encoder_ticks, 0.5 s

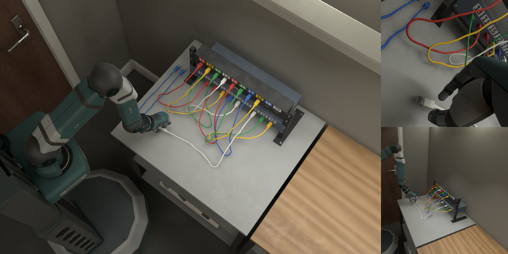R joints 11 47 134 -39 -12, 472 -71 845, -1 -13 -99, 100 -2 0, 10, tips 15 29 125, 15 65 126, 6 44 74. Torso joints 722. Base. Camera 129 -672 2480, 25 30 -92, 75 -66 -1
2171,2586,3572,1610,1911,10,15,29,125,15,65,126,6,44,74,722,0,0,2048

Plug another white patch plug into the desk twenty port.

2170,2651,3524,1585,1914,10,16,29,125,15,65,126,6,44,74,722,0,0,2048
